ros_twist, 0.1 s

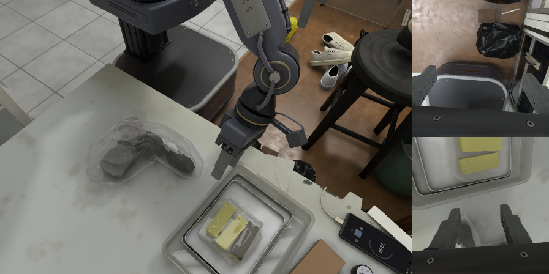R 525 -460 144, -5 -45 -89, -8 -89 45, 50. L 493 -45 265, 0 0 -100, 0 -100 0, 110. Camera 620 -685 640, -29 44 -85, 82 57 2

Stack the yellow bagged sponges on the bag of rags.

right_twist: {linear: {x: 0.145, y: -0.031, z: -0.114}, angular: {x: -0.32, y: 0.10, z: -0.10}}
right_gripper: {position: 0.050}
left_twist: {linear: {x: 0.000, y: 0.000, z: 0.000}, angular: {x: 0.00, y: 0.00, z: 0.00}}
left_gripper: {position: 0.110}
